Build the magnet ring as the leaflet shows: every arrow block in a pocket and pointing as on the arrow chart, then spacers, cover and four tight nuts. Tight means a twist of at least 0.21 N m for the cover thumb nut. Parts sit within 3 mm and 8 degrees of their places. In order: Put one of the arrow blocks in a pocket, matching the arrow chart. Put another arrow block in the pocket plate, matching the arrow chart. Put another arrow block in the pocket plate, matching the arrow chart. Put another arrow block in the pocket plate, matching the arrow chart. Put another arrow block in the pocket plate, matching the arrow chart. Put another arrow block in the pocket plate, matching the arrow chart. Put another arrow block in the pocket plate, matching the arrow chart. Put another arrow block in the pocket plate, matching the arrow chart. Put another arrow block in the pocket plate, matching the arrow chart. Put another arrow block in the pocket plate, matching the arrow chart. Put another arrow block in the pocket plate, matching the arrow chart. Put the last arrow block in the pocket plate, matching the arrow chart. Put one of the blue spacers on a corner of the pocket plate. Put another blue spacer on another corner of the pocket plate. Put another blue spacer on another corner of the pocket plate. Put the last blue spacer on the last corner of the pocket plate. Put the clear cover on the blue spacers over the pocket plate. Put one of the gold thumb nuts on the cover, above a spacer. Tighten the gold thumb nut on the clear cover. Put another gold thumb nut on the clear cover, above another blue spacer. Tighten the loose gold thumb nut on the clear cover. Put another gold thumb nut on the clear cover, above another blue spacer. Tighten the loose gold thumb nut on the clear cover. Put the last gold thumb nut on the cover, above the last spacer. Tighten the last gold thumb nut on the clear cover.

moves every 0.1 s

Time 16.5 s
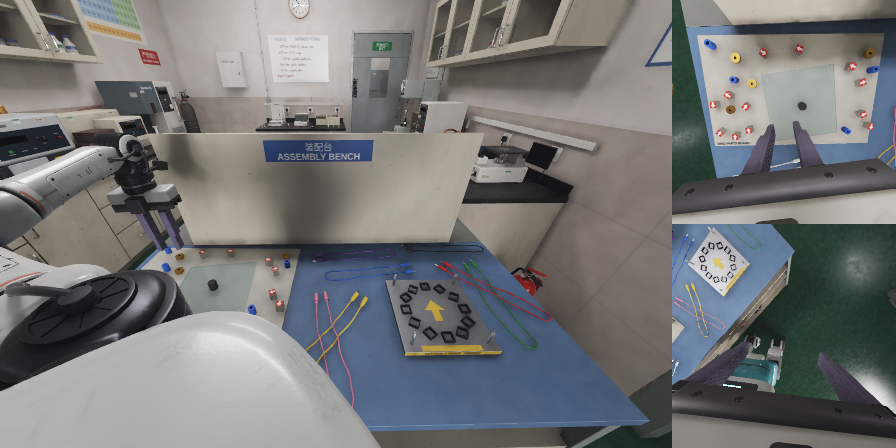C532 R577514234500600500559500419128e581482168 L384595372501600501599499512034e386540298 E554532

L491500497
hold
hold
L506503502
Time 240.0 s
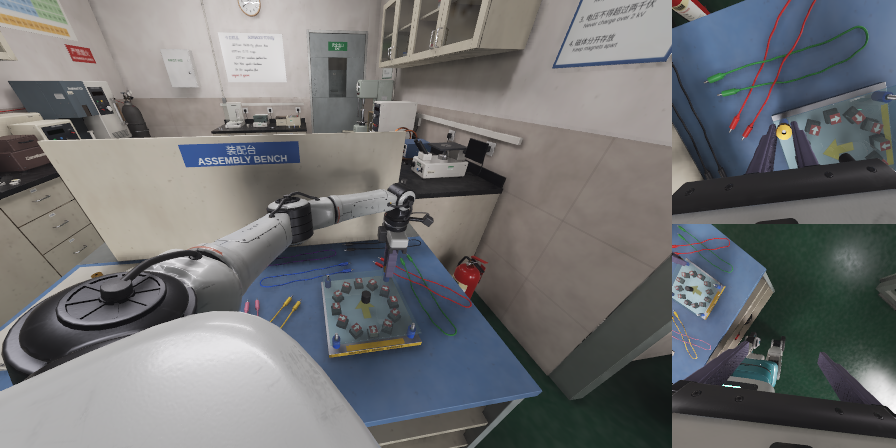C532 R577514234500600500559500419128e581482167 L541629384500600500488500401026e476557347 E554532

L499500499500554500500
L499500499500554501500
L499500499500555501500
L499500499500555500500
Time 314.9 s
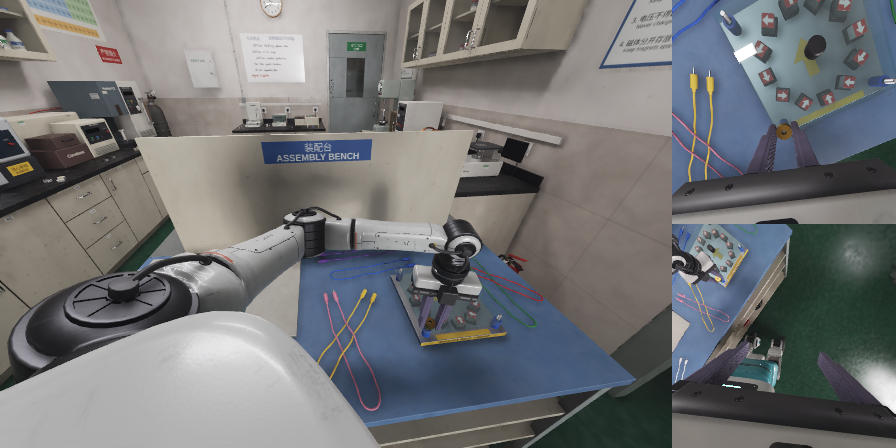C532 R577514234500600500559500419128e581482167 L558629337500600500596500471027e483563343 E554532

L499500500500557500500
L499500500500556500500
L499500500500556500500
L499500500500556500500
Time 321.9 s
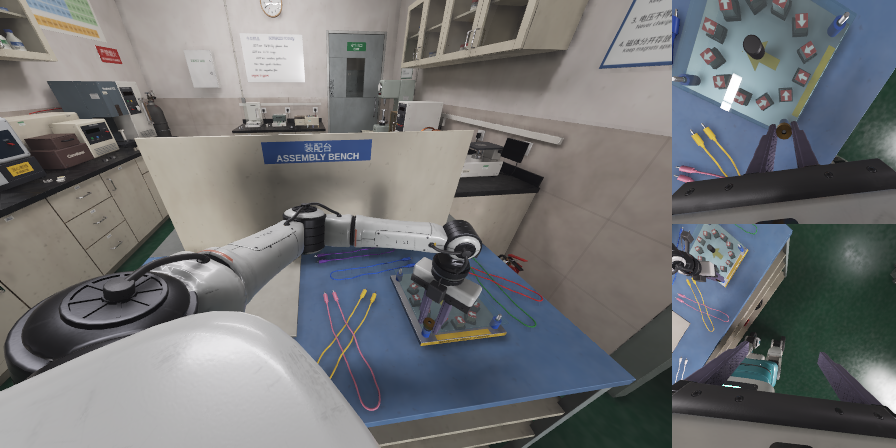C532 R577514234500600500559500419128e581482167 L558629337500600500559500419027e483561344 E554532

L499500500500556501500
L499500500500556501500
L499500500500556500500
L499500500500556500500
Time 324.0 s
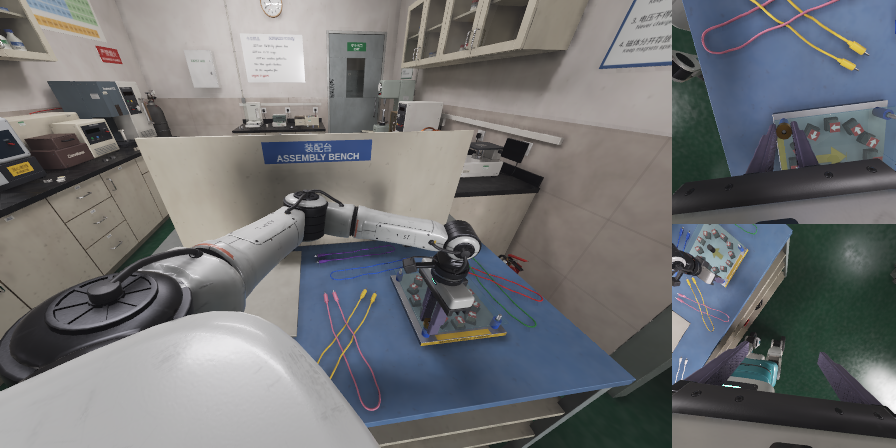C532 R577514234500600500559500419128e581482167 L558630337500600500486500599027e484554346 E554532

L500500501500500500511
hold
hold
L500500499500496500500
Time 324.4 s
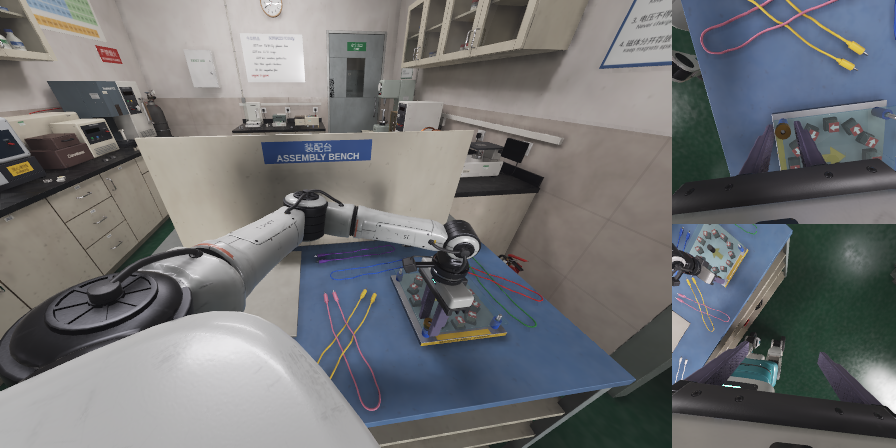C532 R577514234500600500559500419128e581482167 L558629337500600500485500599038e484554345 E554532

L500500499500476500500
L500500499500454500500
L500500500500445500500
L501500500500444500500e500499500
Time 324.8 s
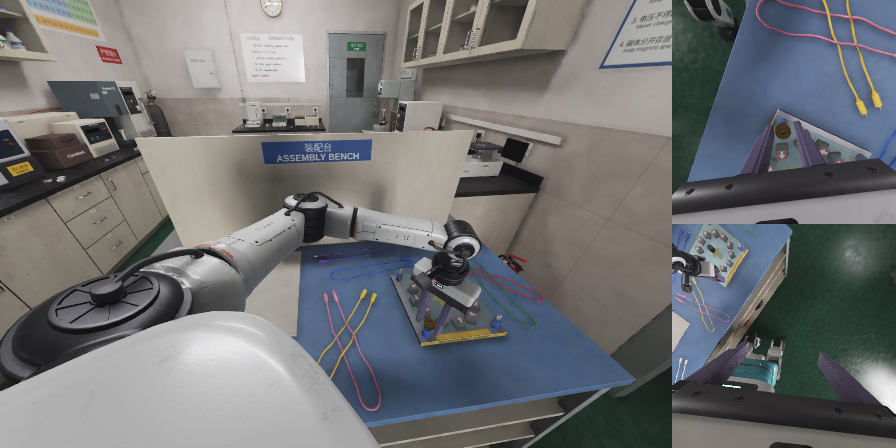C532 R577514234500600500559500419128e581482167 L558629337500600500434500575038e483555345 E554532

L501500500500444500500
L500499500500444500500
L500500500500444500500
L500500500500444500500
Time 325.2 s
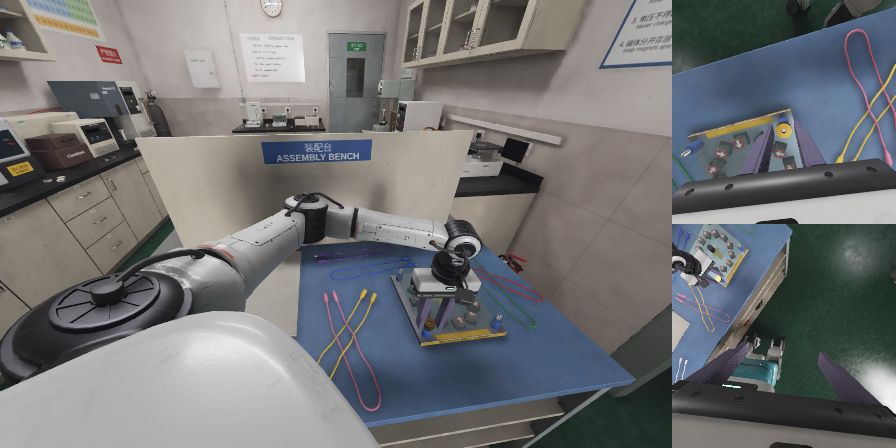C532 R577514234500600500559500419128e581482167 L558629337500600500401500489038e484555345 E554532

L500500499500444500500
L500500500500444500500
L500500500500444500500
L500500500501443500500
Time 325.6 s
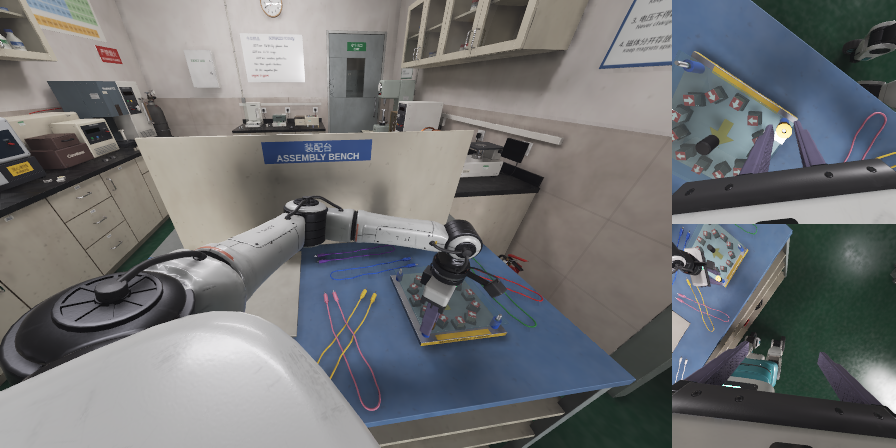C532 R577514234500600500559500419128e581482167 L558629337499600500444500417038e484557345 E554532

L500500500501443500500
L500500500500444499500
L500500500500444499500
L500500500500444500500
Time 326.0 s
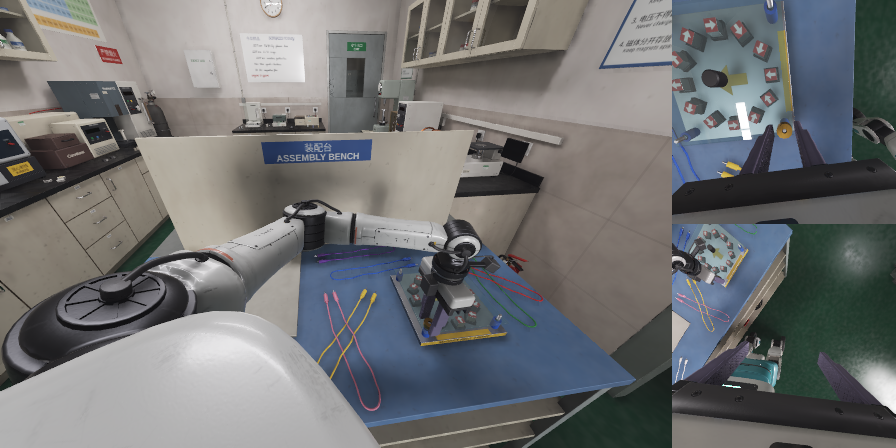C532 R577514234500600500559500419128e581482167 L558629337500600500526500404038e483559344 E554532

L500500500500444500500
L500500500501444500500
L499500500501444500500
L500500500500444500500
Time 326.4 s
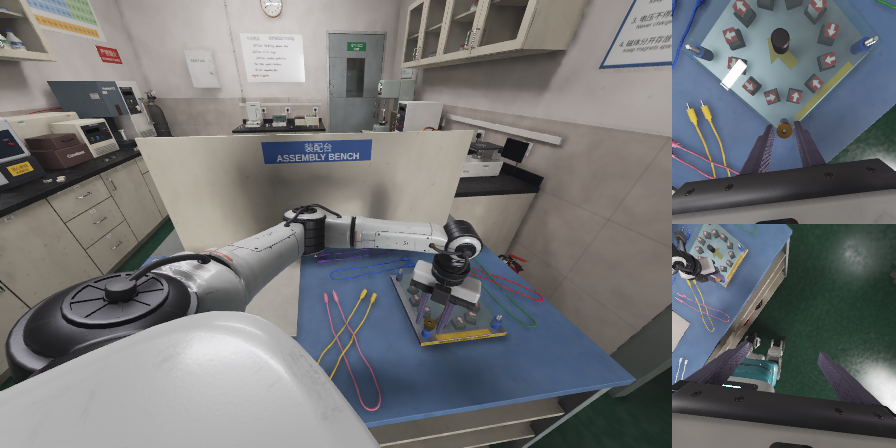C532 R577514234500600500559500419128e581482167 L558629337500600500590500457038e483561344 E554532

L500500500500443500500
L500500500500443500500
L500500500500444500500
L500500500500444500500
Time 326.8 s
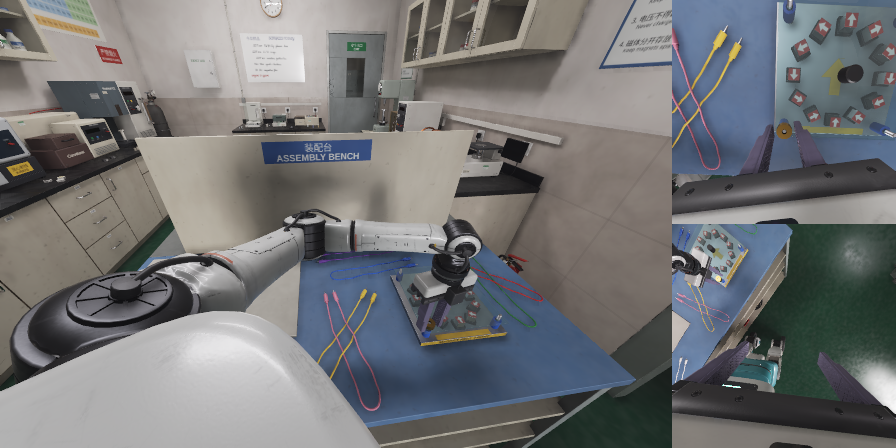C532 R577514234500600500559500419128e581482167 L558629337500600500591500541038e483564343 E554532

L500500500500444500500
L500500499500448500463
L501500500500468500500
L500500500500489500500
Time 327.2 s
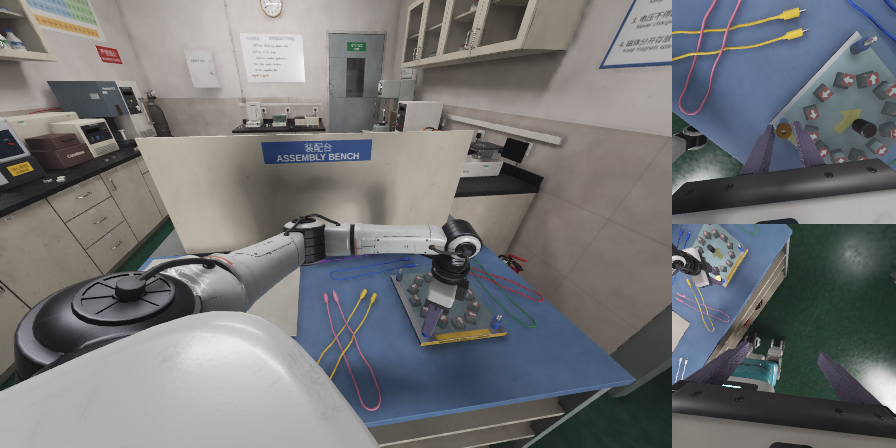C532 R577514234500600500559500419128e581482167 L558629337500600500553500585036e483567342 E554532

hold
hold
hold
L500500500501504500500
L500500500501524500500
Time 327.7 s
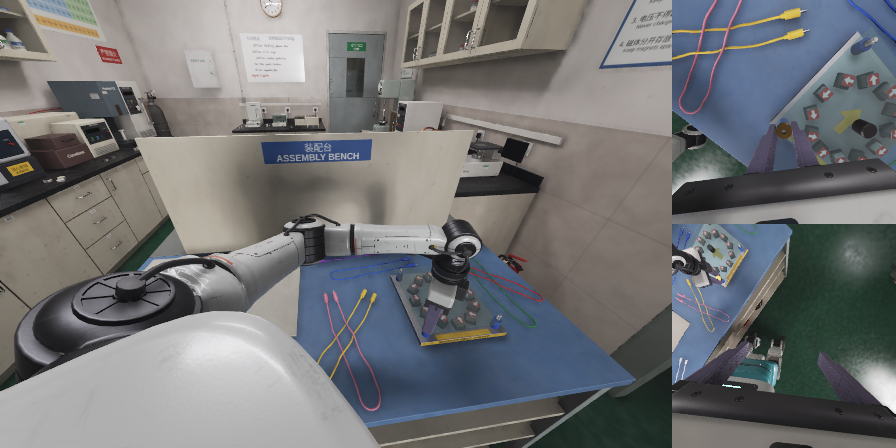C532 R577514234500600500559500419128e581482167 L558629337500600500553500585027e483567342 E554532

L500500500500545500500
L500500500500553500500
L500500500500555500500
L500500500500555500500
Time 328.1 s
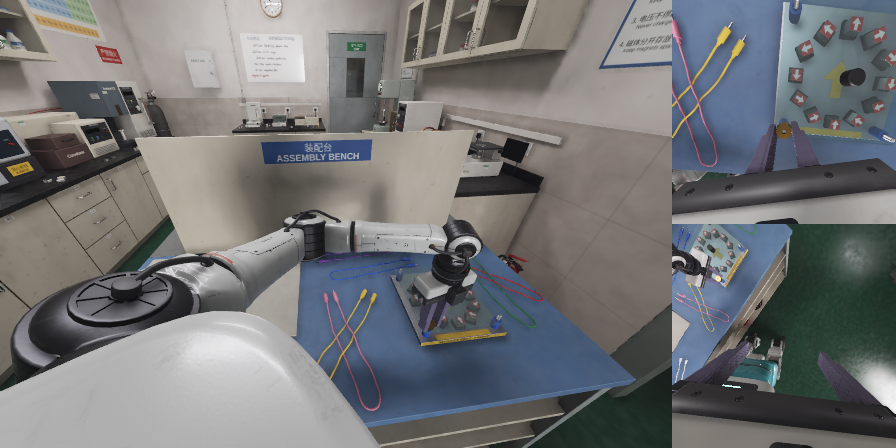C532 R577514234500600500559500419128e581482167 L558629337500600500593500536027e483564343 E554532

L500500500500555500500
L500500500500555500500
L499500500500555501500
L499500500500555501500
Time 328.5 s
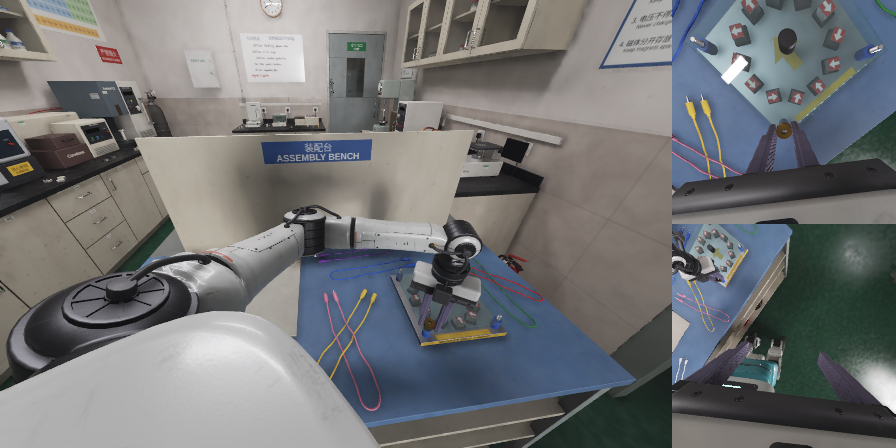C532 R577514234500600500559500419128e581482167 L558629337500600500583500445027e483562344 E554532

L499500500500555500500
L499500500500556500500
L499500500500556501500
L499500500500555501500
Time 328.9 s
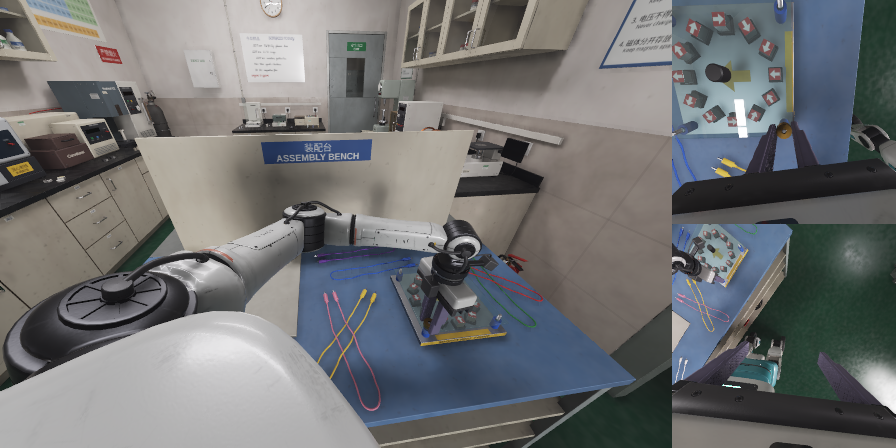C532 R577514234500600500559500419128e581482167 L558629337500600500514500401027e483560344 E554532

L499500500500555501500
L499500500500555500500
L499500500500555500500
L499500501500555501500
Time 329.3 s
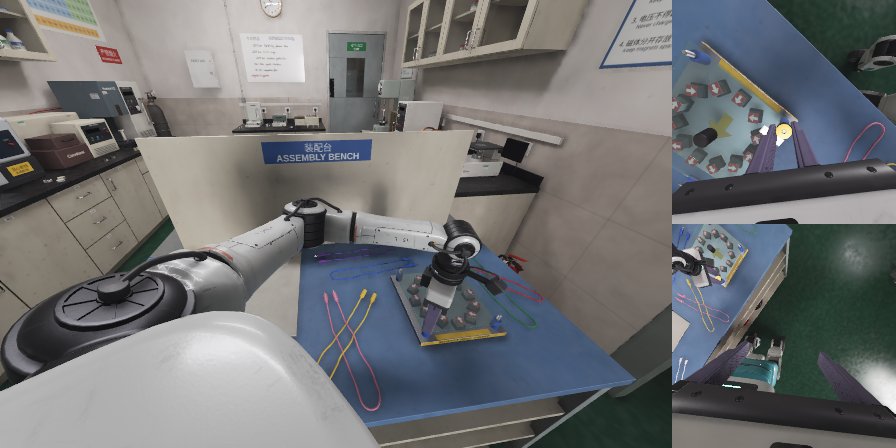C532 R577514234500600500559500419128e581482167 L558629337500600500435500424027e483558345 E554532

L499500501500555501500
L499500501500556500500
L499500501500556500500
L500500500501556501500
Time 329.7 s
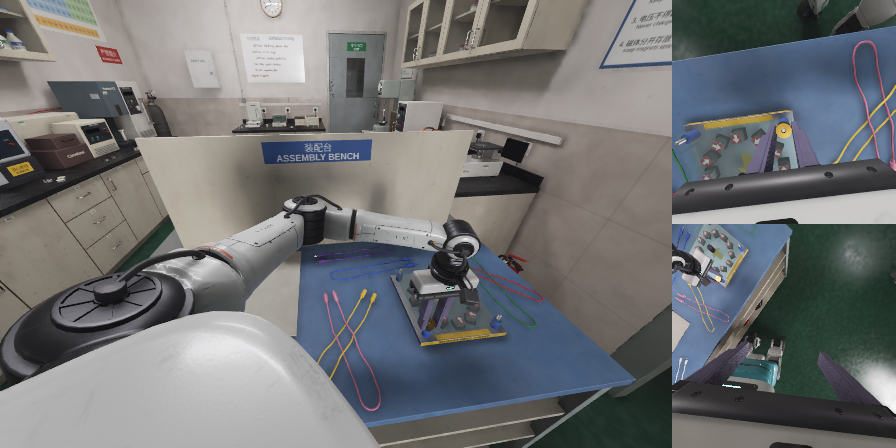C532 R577514234500600500559500419128e581482167 L558629337500600500400500498027e483556345 E554532

L500500499501556501500
L499500499500556500500
L499500500500557500500
L499500500500556501500
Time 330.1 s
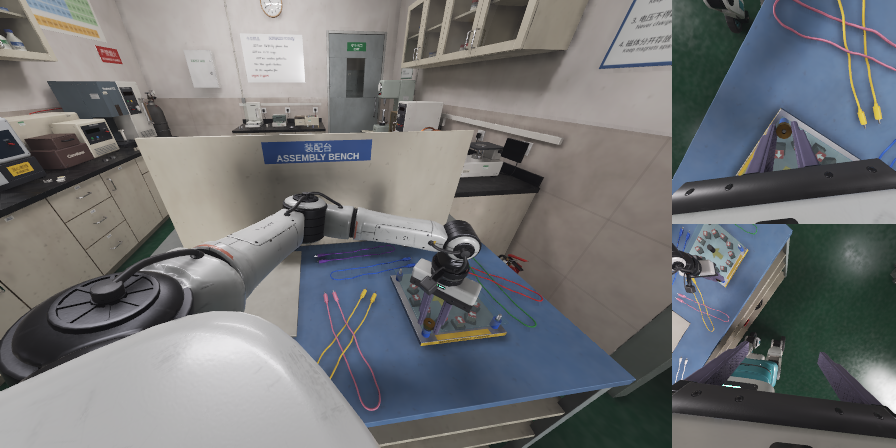C532 R577514234500600500559500419128e581482167 L558629337500600500432500573028e483555345 E554532

L500500500500553501500
L500500501500539500500
L500500501500522500500
L500500501500510500500
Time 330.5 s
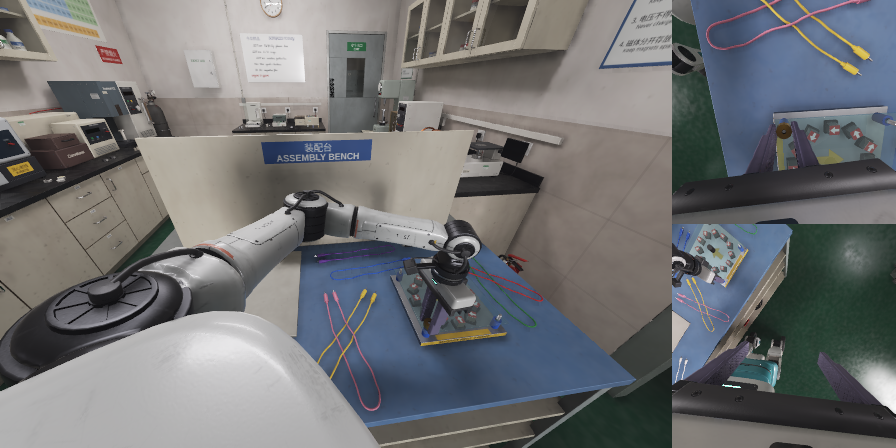C532 R577514234500600500559500419128e581482167 L558629337500600500482500598027e484554345 E554532

L500500501501504500500
hold
hold
L500500500500501500514
L500500500500501500510
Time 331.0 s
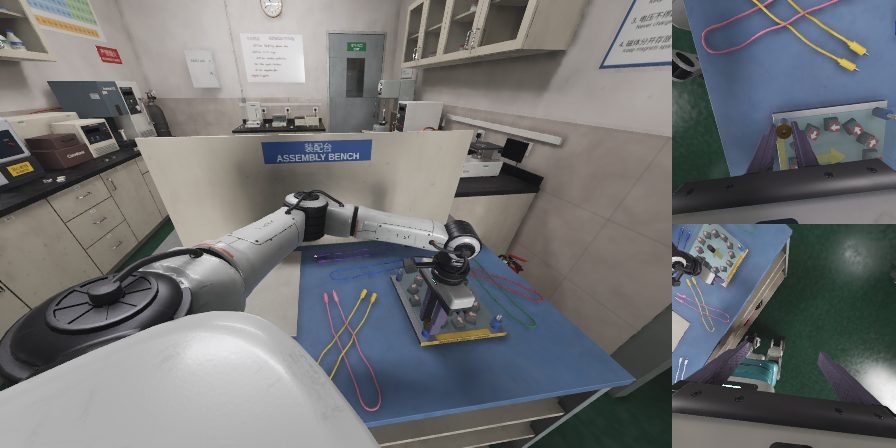C532 R577514234500600500559500419128e581482167 L558629337500600500485500599027e484554345 E554532

hold
hold
L500496500500500500500
L500489500e501492501
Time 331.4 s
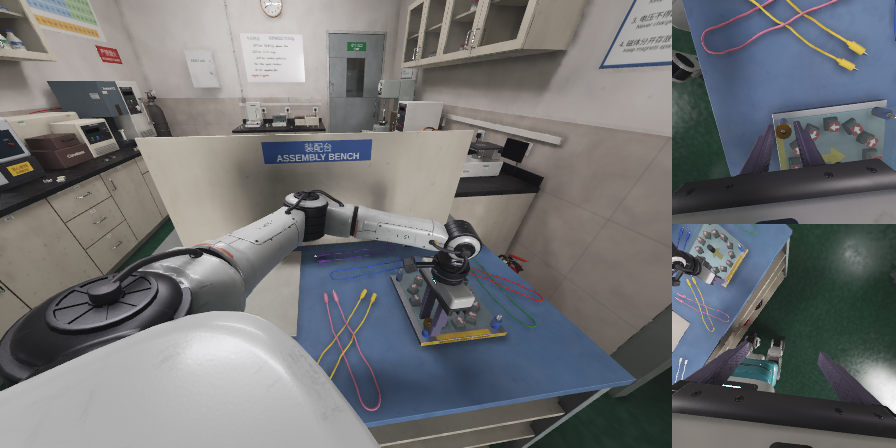C532 R577514234500600500559500419128e581482167 L558629337500600500486500599037e484554345 E554532

L496480501500499500503
L488474503500496499500
L475477508500491499500
L459488513500487498500
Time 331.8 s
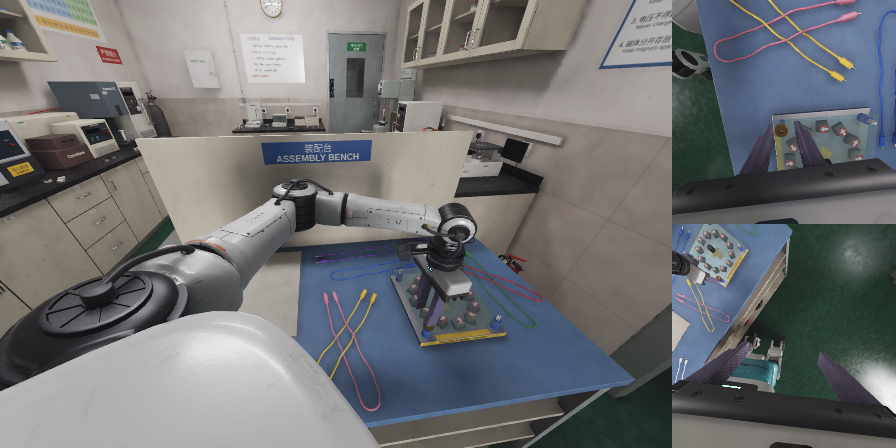C532 R577515234500600500559500419128e581482167 L552620339501600501479499598040e477549348 E554532

L448496517501483497500
L444500518501482497500
L443500518501481498500
L442500518501481498500
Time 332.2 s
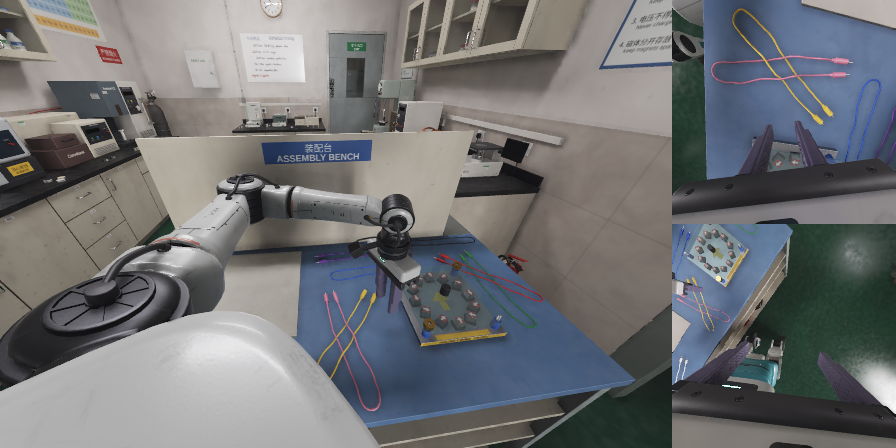C532 R577514234500600500559500419128e581482167 L528619346505600504453499588040e450547350 E554532

L442500519501481498500
L442500519501481498500
L442500519501482498500
L442500519502482498500
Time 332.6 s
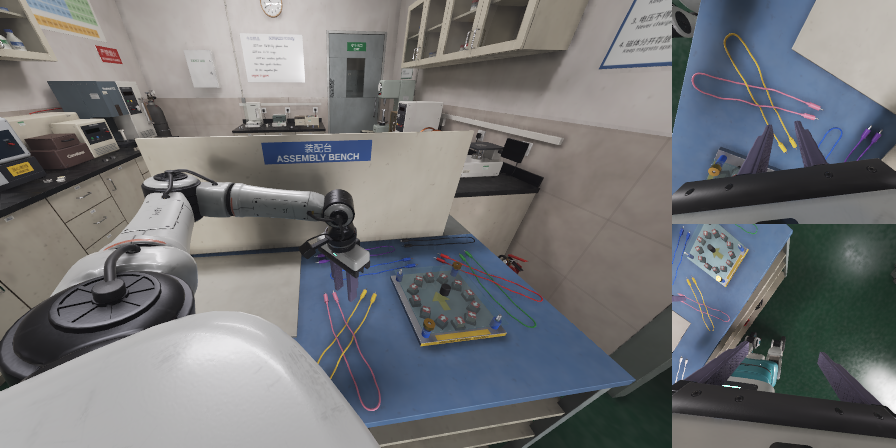C532 R577514234500600500559500419128e581482167 L505618354508599507432500574040e423543341 E554532

L442500519502481499500
L441500519502481499500e456489466
L441500519503481499500e460491463
L442500519503481499500e467491464
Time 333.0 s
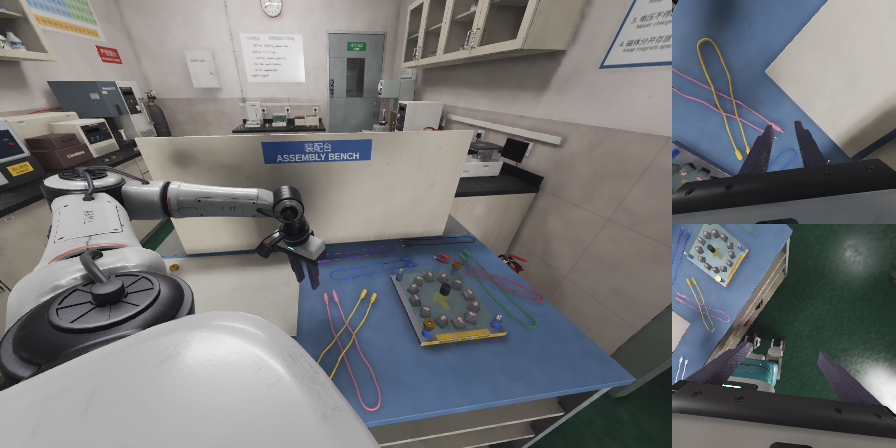C532 R577514234500600500559500419128e581482167 L476618363508599514412500548040e403537326 E554532

L442500519503481499500e473489465
L441500519503481499500e477491466
L440499520503482500500e481493469
L441499520503482500500e484494471
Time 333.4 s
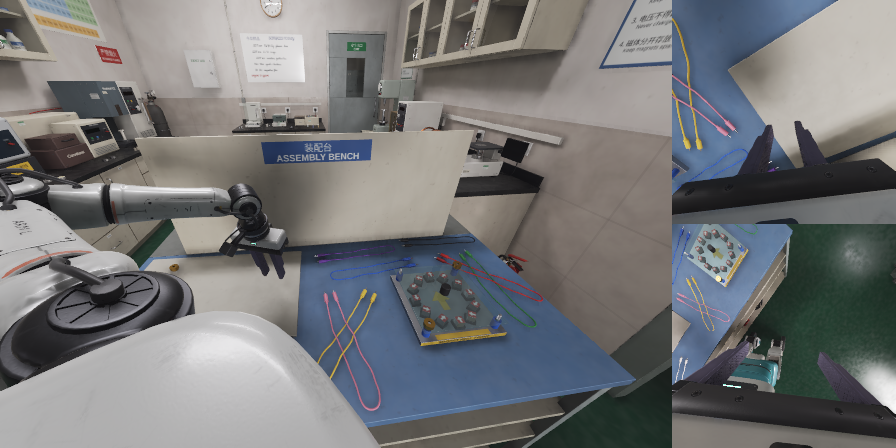C532 R577514234500600500559500419128e581482167 L450618372505598520402500521040e392533311 E554532

L441500519503481500500e487496474
L440500518504481500500e491498479
L440500519504481501500e493497483
L440500519503481501500e496499489
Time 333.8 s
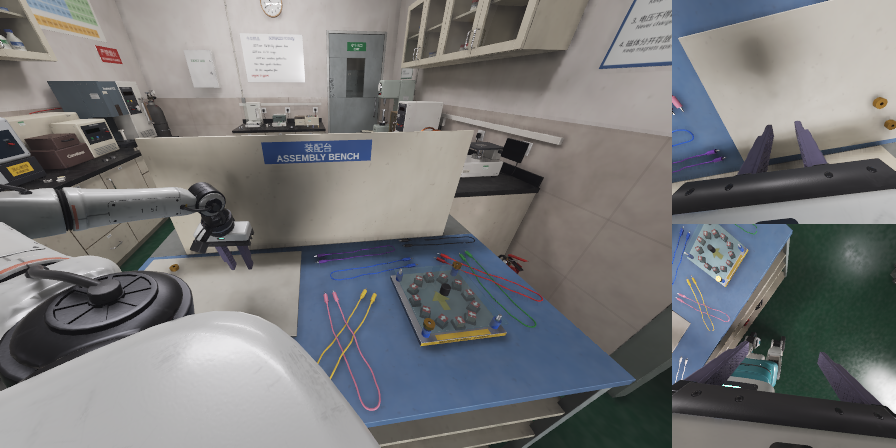C532 R577514234500600500559500419128e581482167 L424618380498597525400500492040e387532301 E554532

L440499519503481501500e497501492
L440499518504481501500e498502495
L440500518504481502500e500502501
L440499519503481502500e501505504
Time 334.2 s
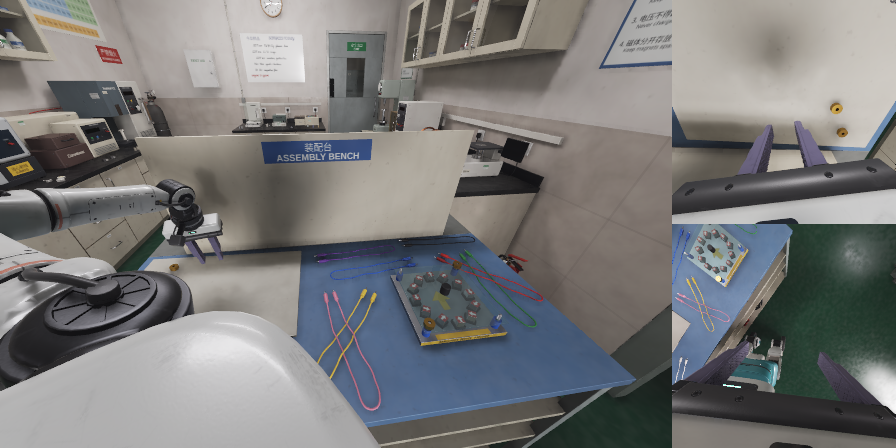C532 R577514234500600500559500419128e581482167 L397618388489595528407500463040e387532299 E554532

L441499519503481502500
L440500518503481502500
L441501518503482503500
L444503517503483503500
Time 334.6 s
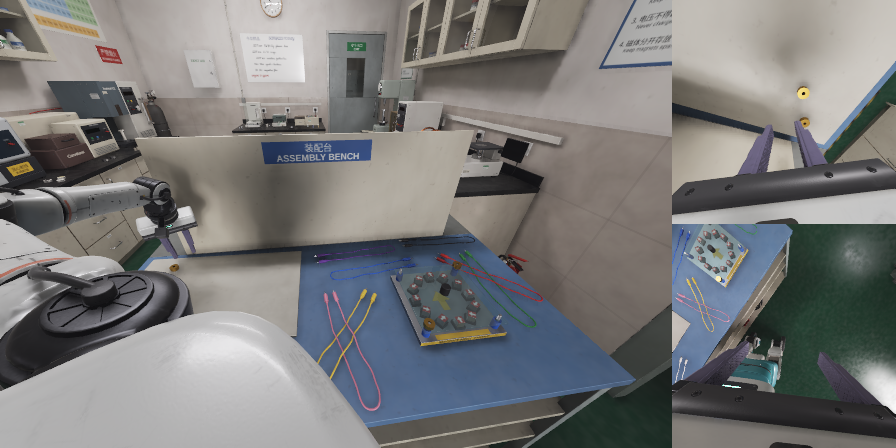C532 R577514234500600500559500419128e581482167 L373618395481594527419501441040e389535305 E554532

L454511514503485502500e510514523
Re499500501 L469523510502490502500e511518520
L483526507501495502500
L494521504
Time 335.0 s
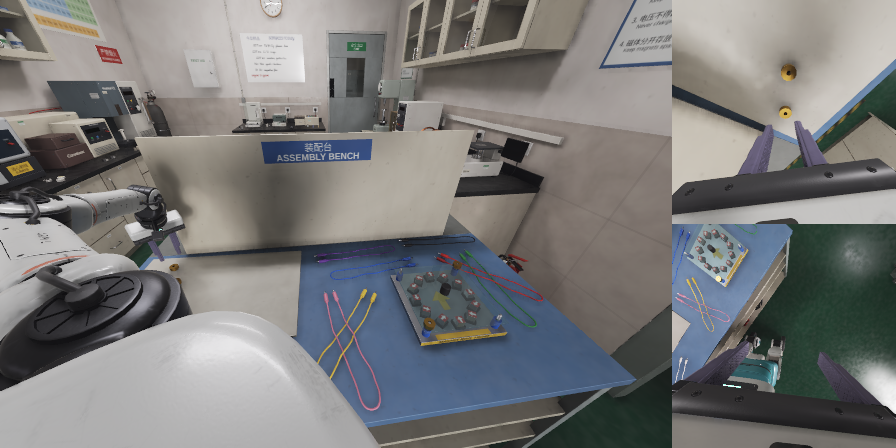C532 R577514234500600500559500419128e581481167 L355624400473593525432501427040e393541314 E554532

L500512501
L501505500
hold
hold
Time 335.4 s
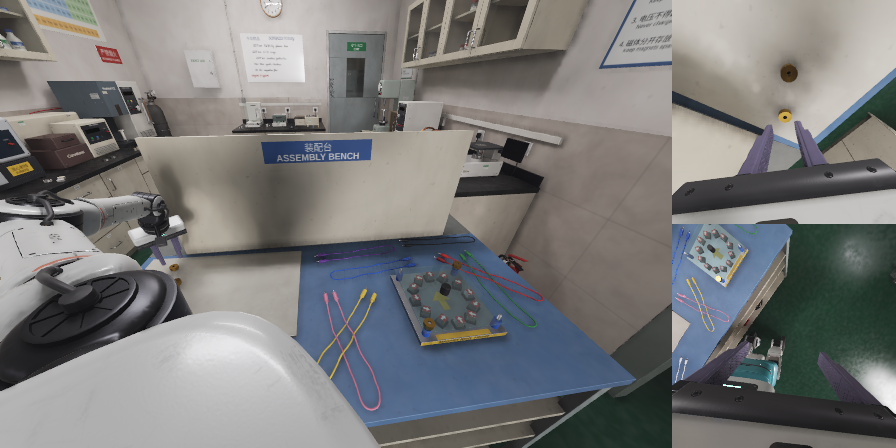C532 R577514234500600500559500419128e581481167 L354629400472593526432500426040e394542315 E554532

hold
L501504498500499500500
L501509496
L500515496
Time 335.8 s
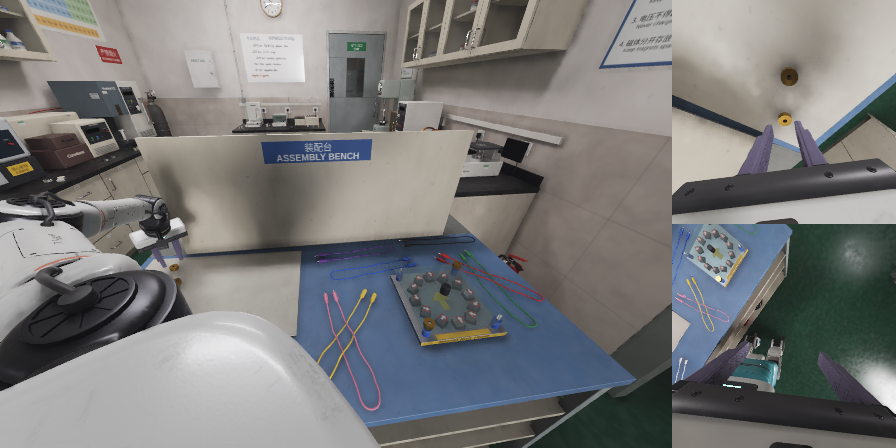C532 R577514234500600500559500419128e581481167 L355632399472593525433500426040e394543315 E554532

L500518498
L500515500
L500510501
L500505500
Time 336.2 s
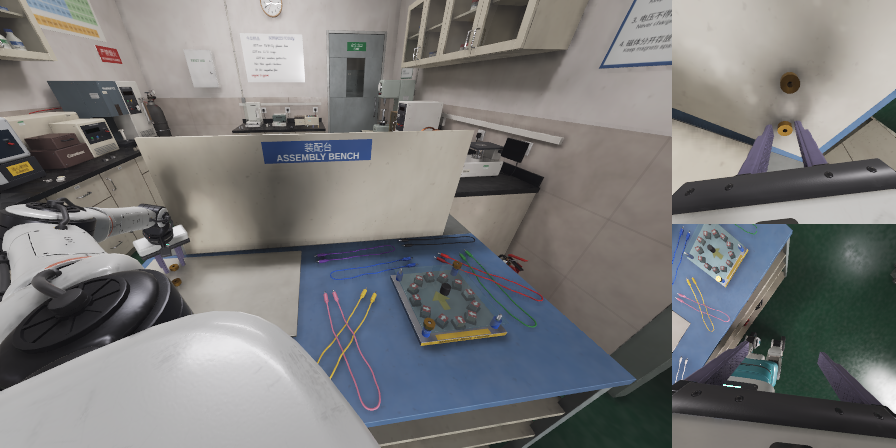C532 R577514234500600500559500419128e581481167 L355638399472593525433500426040e395545316 E554532

hold
hold
L500500500500499500460
hold
hold
